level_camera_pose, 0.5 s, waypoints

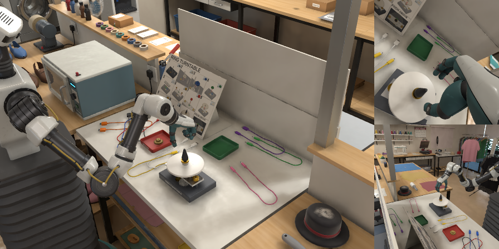R -58 879 1230, 0 100 0, 76 0 65, 60, tips 15 10 124, 24 84 125, 6 85 125, -10 40 66, -22 39 59. Camera 1955, -2 55 83, 100 5 0
R485720557500600500576500565060t500500500i500500500m500500500r500500500l500500500

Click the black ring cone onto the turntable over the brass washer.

R472711554499600500576501565060
